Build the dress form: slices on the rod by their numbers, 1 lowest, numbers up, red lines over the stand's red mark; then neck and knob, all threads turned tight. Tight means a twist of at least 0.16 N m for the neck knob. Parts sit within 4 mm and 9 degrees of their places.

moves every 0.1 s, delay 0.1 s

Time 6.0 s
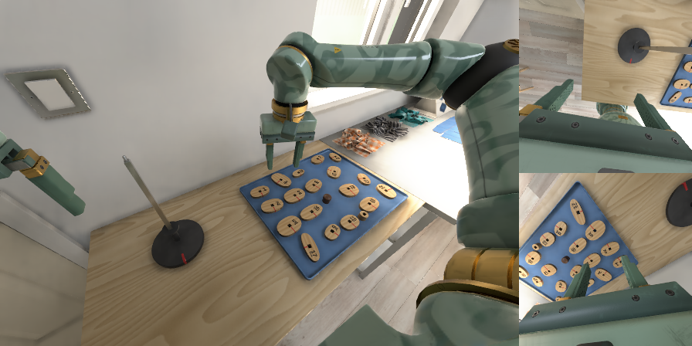C541 R513574338501600499400501495056e586518324 L421552280500600501588499547110e383506222 E472542

R478544543502547501500 L469516467
R480547540502546501500 L476513473
R482550537501544501500 L483509480
R485551533501539501500 L491505490
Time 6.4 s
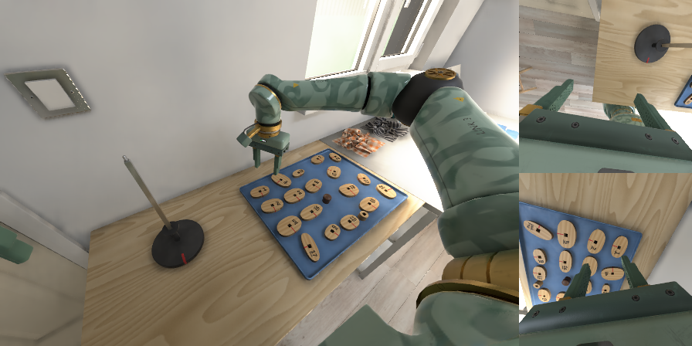C541 R504593355500600499418501557056e574528331 L410558268500600501588499547110e376514206 E472542

R487550527502533500500 L497501496
R491542518502524500500
R495533509501515501500
R498521504501507501500
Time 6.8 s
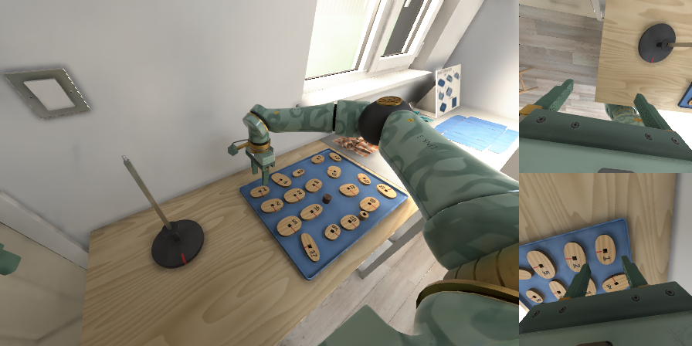C541 R500612365501600499449501586056e563540333 L408559266500600501588500547110e375516202 E472542

R499512502501503501500
hold
hold
hold
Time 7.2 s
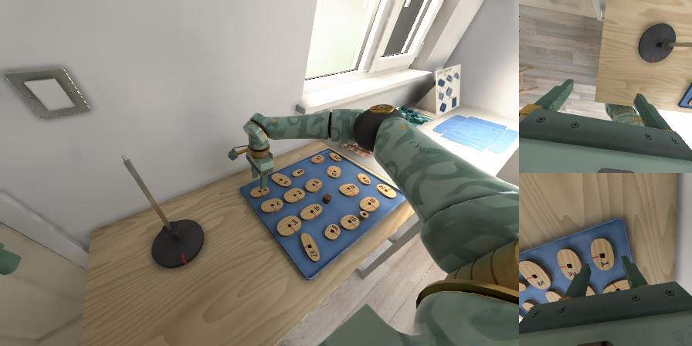C541 R499617366500600500453500588056e562544334 L408559266500600501588500547110e375516203 E472542

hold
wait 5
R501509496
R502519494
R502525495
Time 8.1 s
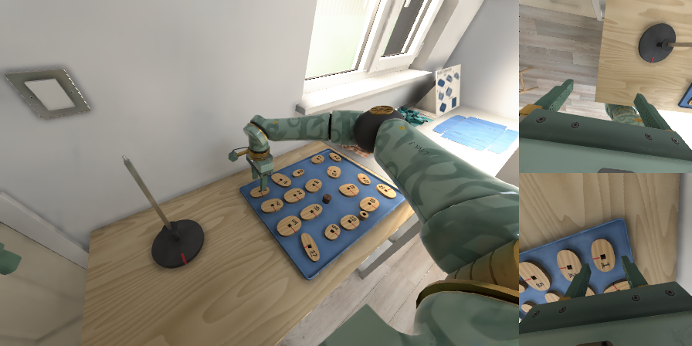C541 R499620365500600500453500588056e562545334 L408559266500600501588500547110e375516203 E472542

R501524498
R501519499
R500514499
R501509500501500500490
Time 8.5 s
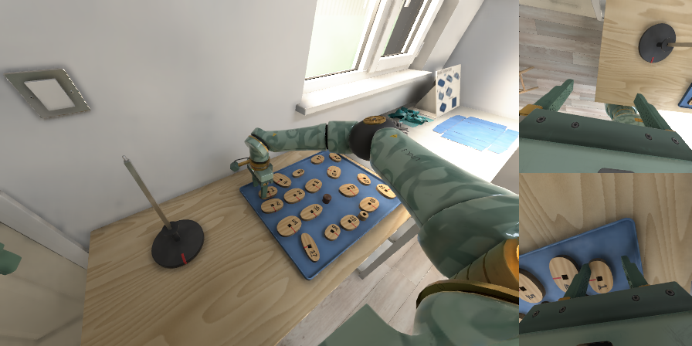C541 R500628364500600499453500588056e561550333 L408559266500600501588500547110e375516203 E472542

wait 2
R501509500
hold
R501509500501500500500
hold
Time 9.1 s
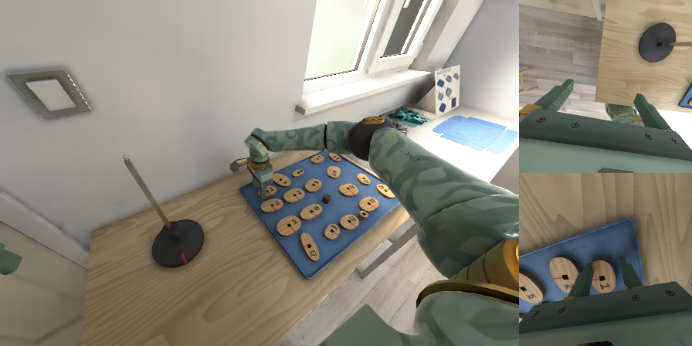C541 R499628364500600499453501588046e561550334 L408559266500600501588500547110e374516203 E472542

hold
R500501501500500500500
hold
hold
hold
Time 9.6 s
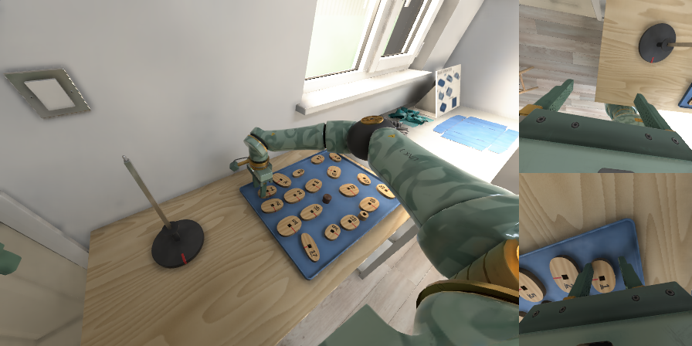C541 R499628364501600498453502588046e560550333 L408559266500600501588500547110e375516202 E472542

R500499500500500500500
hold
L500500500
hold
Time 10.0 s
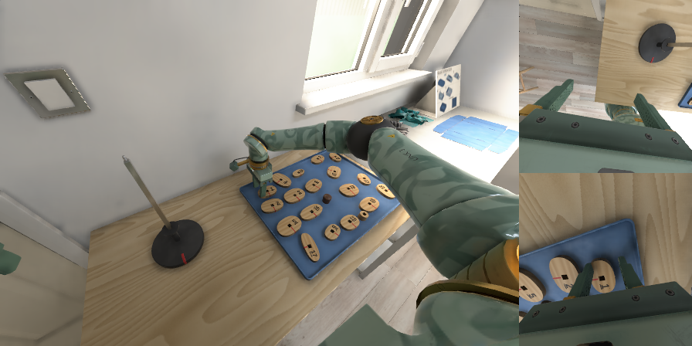C541 R499628364501600498453502588046e560550333 L408559266500600501588500547110e375516203 E472542

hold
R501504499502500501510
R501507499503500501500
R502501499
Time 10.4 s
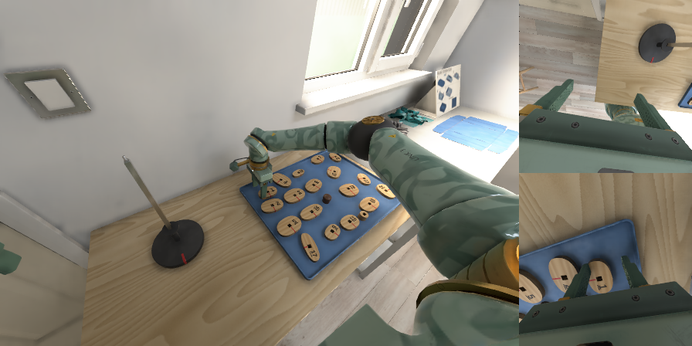C541 R499628364500600500453500588056e561550333 L408559266500600501588500547110e375516203 E472542

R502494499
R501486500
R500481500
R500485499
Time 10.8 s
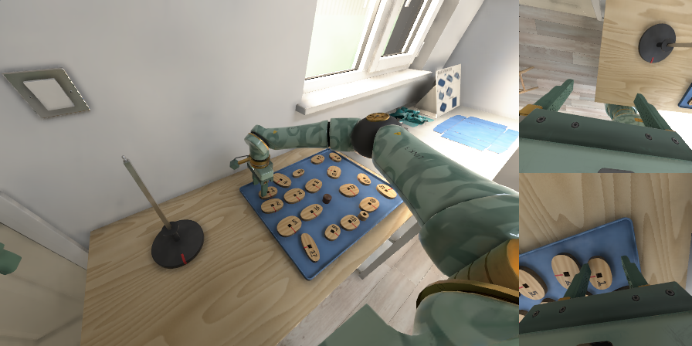C541 R500624364500600501453499588056e562548333 L408559266500600501588500547110e375516203 E472542

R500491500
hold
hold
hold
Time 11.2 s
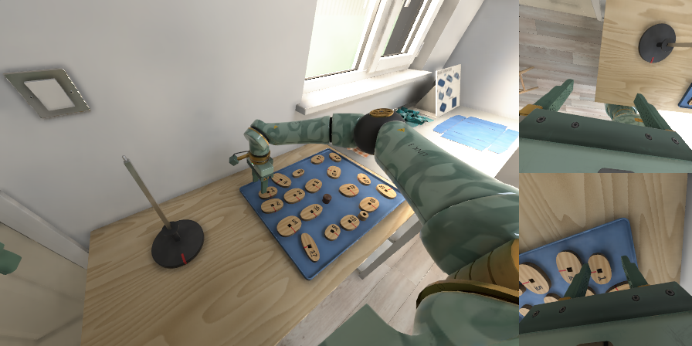C541 R500621364500600501453499588056e563546333 L408559266500600501588500547110e375516203 E472542

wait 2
R504498499500520500530
R508497498499539500500
R510497499499549501500
R508497499500551501500
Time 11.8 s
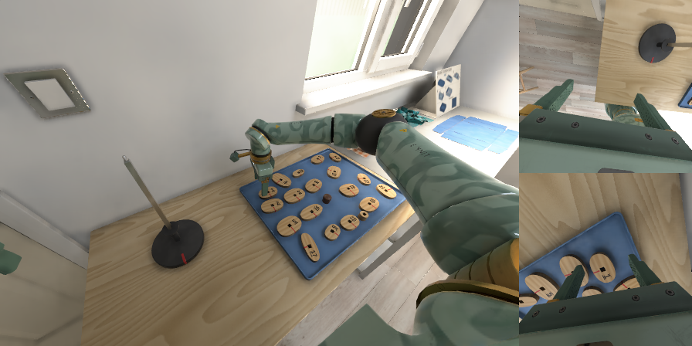C541 R501620364500600500479500598086e564546333 L408559266500600501588500547110e375516203 E472542

R507496499501553500500
R507496498500553500500
R508497499500552500500
R508497499500548500500
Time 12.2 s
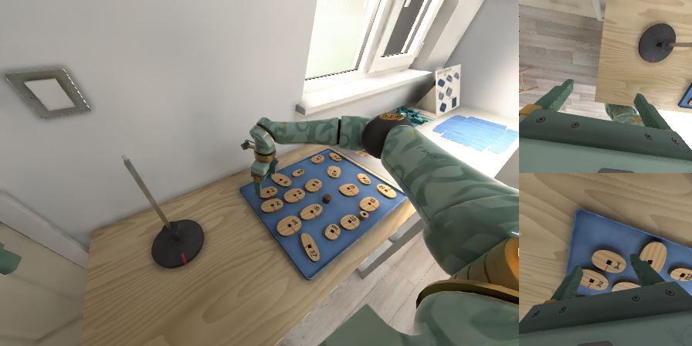C541 R504619363500600500552500586086e568548333 L408559266500600501588500547110e375516203 E472542

R508498499500535500500
R508500499500520500500
R505500499500509500500
hold
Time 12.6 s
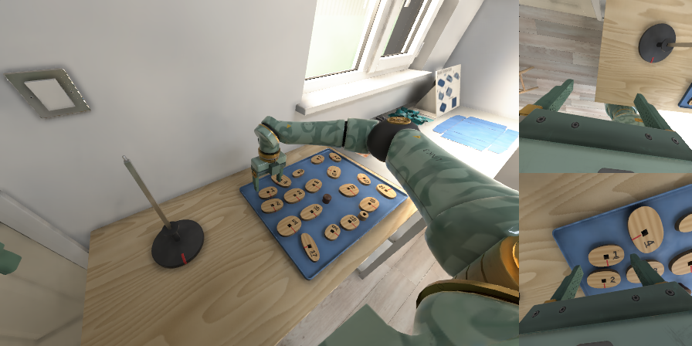C541 R508618363500600500588500548086e571550332 L408559266500600501588500547110e375516203 E472542

hold
hold
hold
R499509500
R499518500
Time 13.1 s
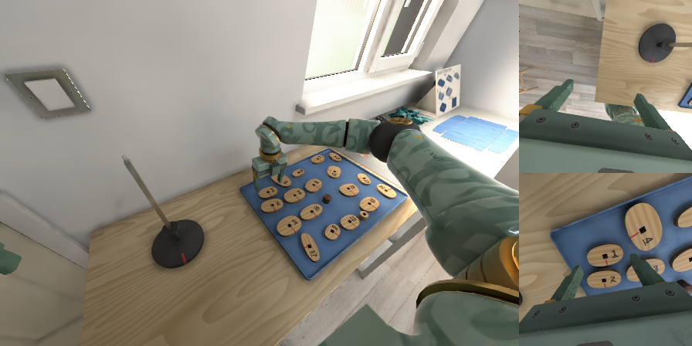C541 R508618363500600500589500546086e572550332 L408559266500600501588500547110e375516203 E472542

R499522499
R500520500
R501516499
R501511499
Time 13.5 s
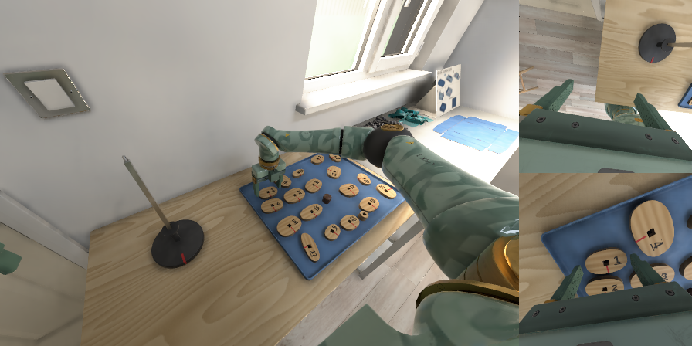C541 R508627363500600499589500546086e570554331 L408559266500600501588500547110e375516203 E472542

R500506500
hold
hold
R500499499501500500490
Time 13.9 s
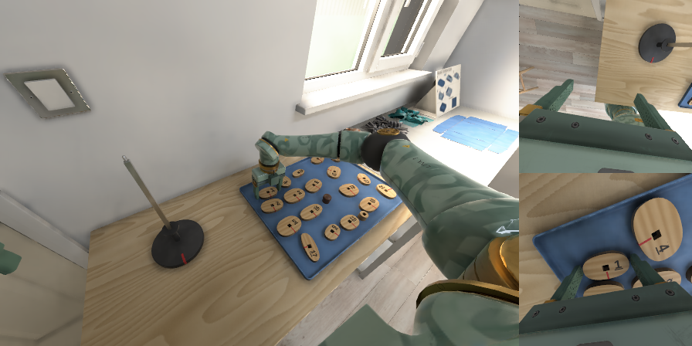C541 R508630363500600500589500546086e570556331 L408559266500600501588500547110e375516203 E472542

hold
hold
hold
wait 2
R500489500500500500497
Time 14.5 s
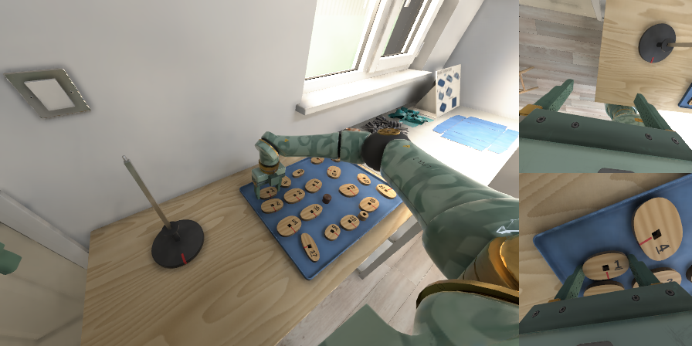C541 R507630363500600500589500546077e570556331 L408559266500600501588500547110e375516203 E472542

R500476498
R499462489
R498454478
R496450467
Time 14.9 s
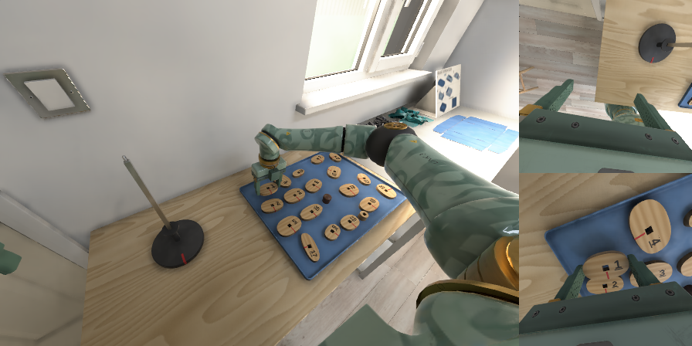C541 R507621361500600501589500546077e572551331 L408559266500600501588500547110e375516203 E472542

R495452458499499500500
R493455453
R491457450499499500500
R488458449499499500500
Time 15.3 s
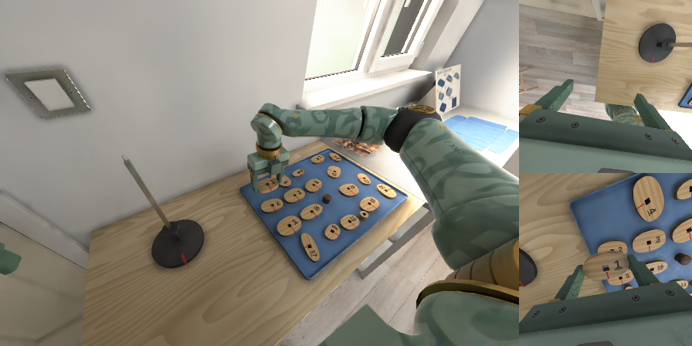C541 R505601346500600501588500547077e576542331 L408559266500600501588500547110e375516203 E472542

R486460448499498500500
R483461448
R480460449
R475460452499498500500
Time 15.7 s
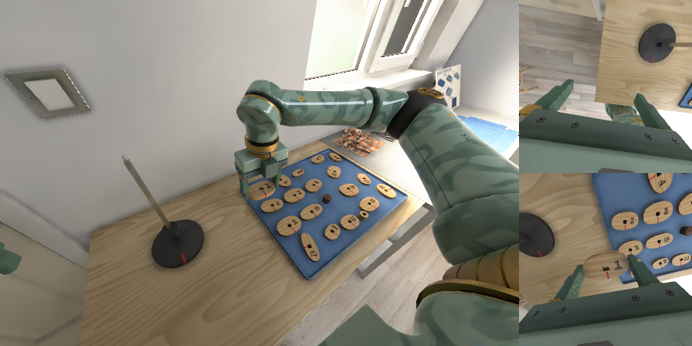C541 R500585325499600501587500549077e572535332 L408559266500600500588500547110e375516203 E472542

R471460455
R466460458499498499500
R461461463
R455462470499498500500
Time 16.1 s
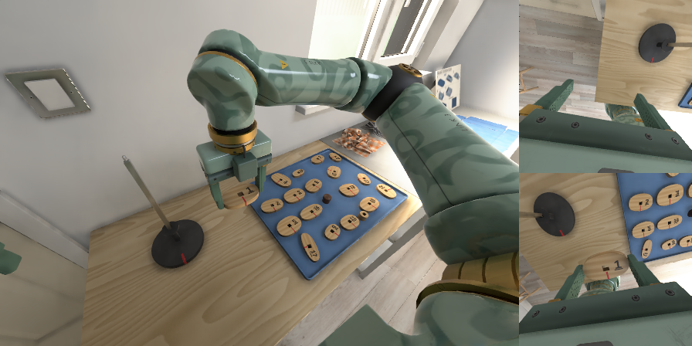C541 R488568307500600501586499551077e555525332 L408559266499600500588500547110e375516203 E472542

R451463477
R448465486
R445468494499499501500
R445472504
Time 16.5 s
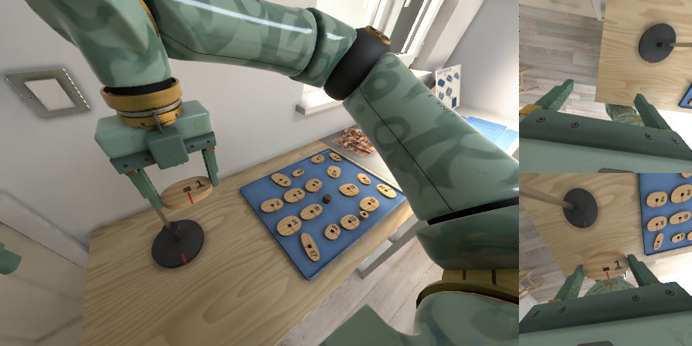C541 R469553297501600500585499552077e533513325 L408559266499600500588500547110e375516203 E472542

R449477511500499501500
R461485516
R472491517
R484496514
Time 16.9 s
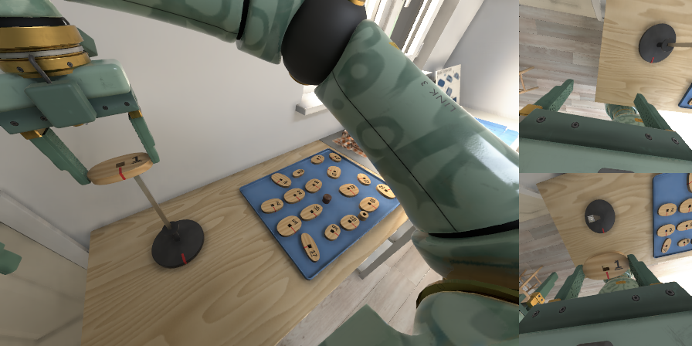C541 R448543300501600499585499553077e517505313 L408559266499600501588500547110e375516203 E472542

R491498510
hold
hold
R501500501
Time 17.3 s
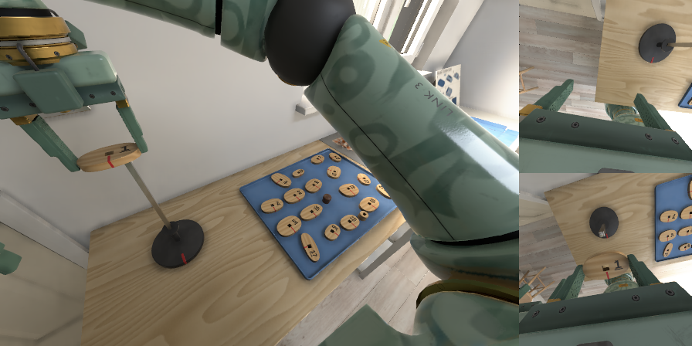C541 R443542305500600500585500553077e513505310 L408559266500600501588500547110e375516203 E472542

hold
hold
R500499500
hold
hold
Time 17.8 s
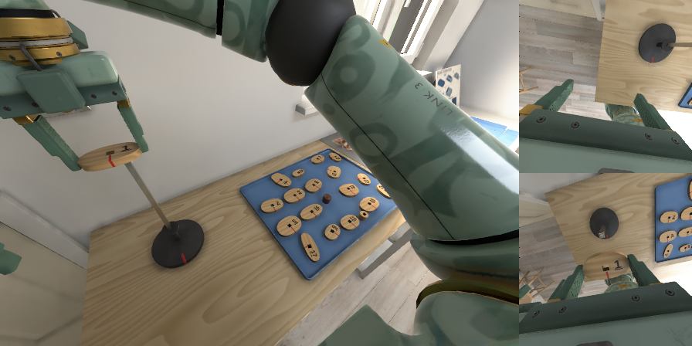C541 R443542305500600500585500553077e513505311 L408559266500600501588500547110e375516203 E472542

R496499508500499500496
R491500517500499500508
R488503522
R488507522
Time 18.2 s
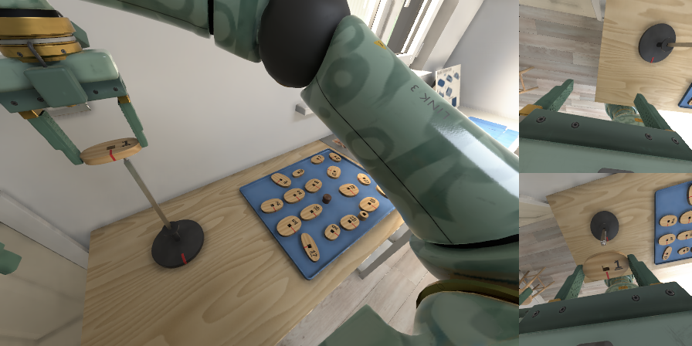C541 R441543310500600500584500554077e511505309 L408559266500600501588500547110e375516203 E472542

R492512515501499501500
R497516506
R500517501
R500517500
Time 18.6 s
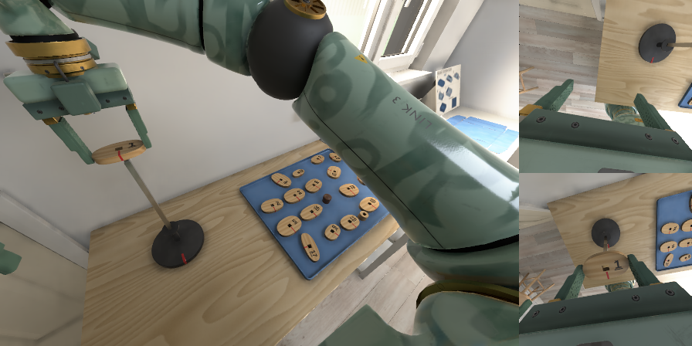C541 R438548315500600500584500555077e508508309 L408559266500600501588500547110e375516203 E472542

R500518500502500501500
R500520500504500502500
R500519501509500505500
R500517501513500508500
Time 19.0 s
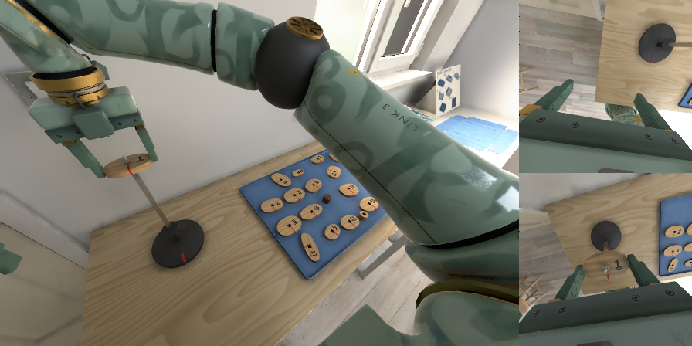C541 R437556315497600505584500555077e510513313 L408559266500600501588500547110e375516203 E472542

R500516501515500510500e516512516
R500516501515500510500
R500517502515501510500
R499517502515500509500
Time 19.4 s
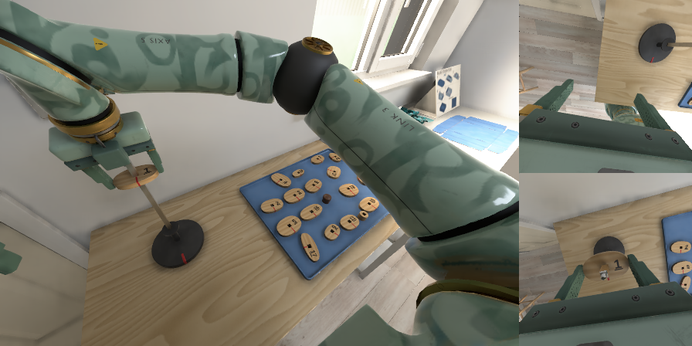C541 R437563315483595526584500554077e516517319 L408559266500600501588500547110e374516203 E472542

R499519501515500509500
R499521501515500509500
R500525501515500509500
R500527501514500509500
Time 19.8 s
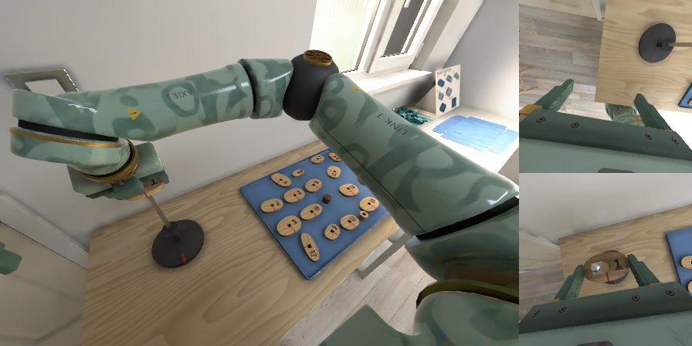C541 R437572315471584545584500554078e518521322 L408559266500600501588500547110e375516203 E472542

R499531501511500507500e496504499
R499534501506500504500e492498495
R499540501503499502500e490499494
R499545501e487504493
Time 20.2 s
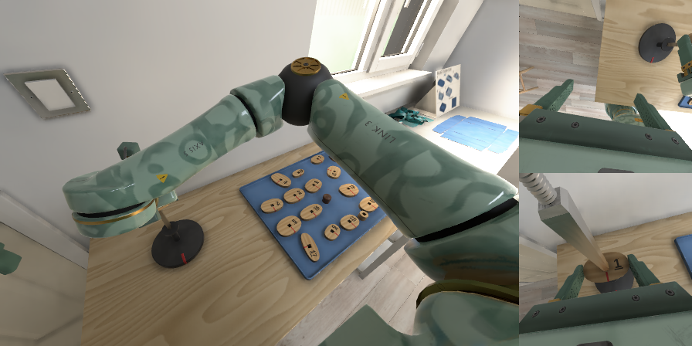C541 R437585315464575556584500554077e516523321 L408559266500600501588500547110e375516203 E472542

R500547501e487514495
R500544501
R500535501
R500524501500500500510
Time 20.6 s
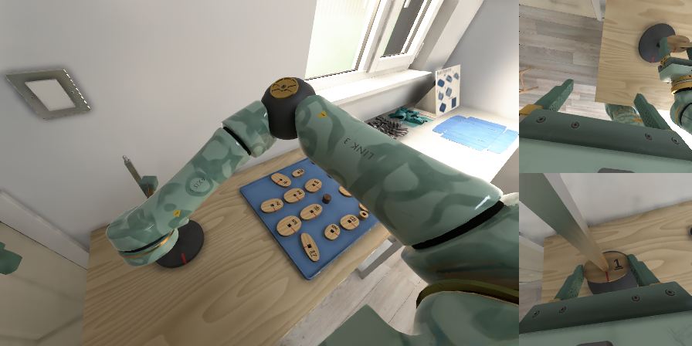C541 R437605316463574556584500555077e512528319 L408559266500600501588500547110e375516203 E472542

R500512500
hold
R500499499
hold
hold
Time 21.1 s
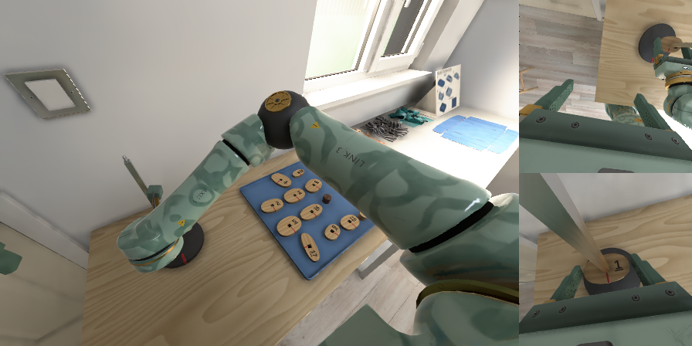C541 R437609316463574556584500555087e510533319 L408559266500600501588500547110e375516203 E472542

hold
R505494492
R512487484499500499500e500481497
R524482479494497496500e510471501
R536482481489493492473e529473512
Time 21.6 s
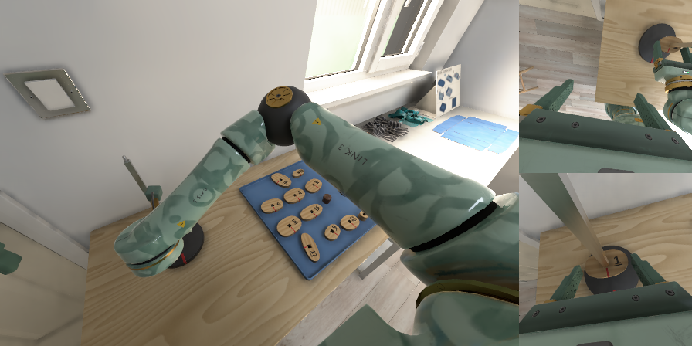C541 R439607312463575555584500555087e511529319 L408559266500600501588500547110e375516203 E472542

R545487495485486487500e550483523
R549494510483481484500e564491527
R548500520482477482500
R546502523484475481500
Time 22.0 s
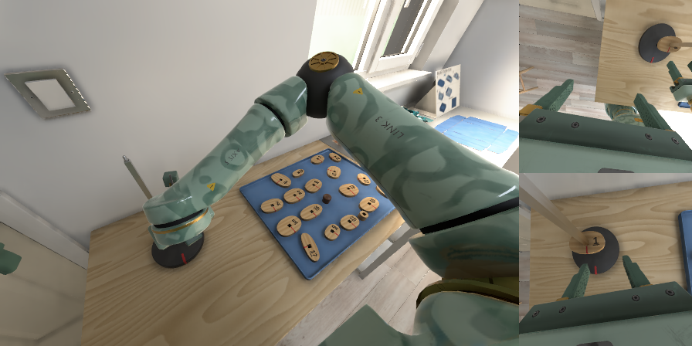C541 R456601310469589534572499569060e529521326 L408559266500600501588500547110e375516203 E472542

R543502525486473481500
R544504526488471481500
R546507530492468482500
R549509534495466484500
